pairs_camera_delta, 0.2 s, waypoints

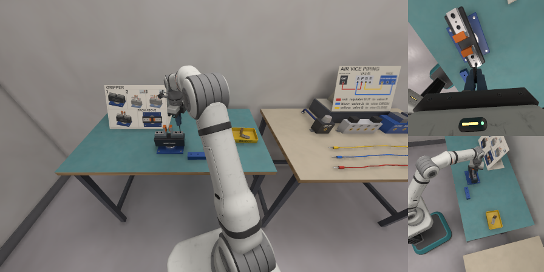R -138 -73 812, 0 75 66, 32 -63 71, 4. Base. Head -17 41. Camera 669, 0 -75 -66

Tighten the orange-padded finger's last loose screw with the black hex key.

position x=+0 y=+0 z=+0 rotation rx=+0.0 ry=-20.3 rz=-17.9 grip=-4 | base forward=+0 left=+0 turn_left=+0.0 | head pan=+0.0 tilt=-0.1
